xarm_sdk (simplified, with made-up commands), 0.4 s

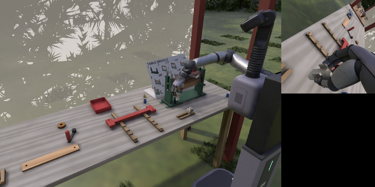R 395 182 163, 0 -1 -100, 0 100 -1, 24, tips 13 20 104, 17 57 105, 3 57 105, -11 55 102. Base. Camera -450 947 771, 77 -44 -47, -51 -86 -3
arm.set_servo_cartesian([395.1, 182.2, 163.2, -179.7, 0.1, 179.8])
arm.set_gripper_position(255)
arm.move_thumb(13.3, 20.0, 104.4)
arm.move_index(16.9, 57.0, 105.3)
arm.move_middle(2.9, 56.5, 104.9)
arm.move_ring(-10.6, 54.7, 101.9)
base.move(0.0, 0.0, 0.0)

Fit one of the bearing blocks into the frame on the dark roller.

arm.set_servo_cartesian([475.6, 190.1, 258.9, -179.7, 0.1, 179.8])
arm.set_gripper_position(102)
arm.move_thumb(13.7, 45.0, 95.5)
arm.move_index(16.8, 41.0, 100.2)
arm.move_middle(3.4, 48.7, 102.0)
arm.move_ring(-10.5, 52.9, 101.5)
base.move(-0.1, 0.2, 0.0)
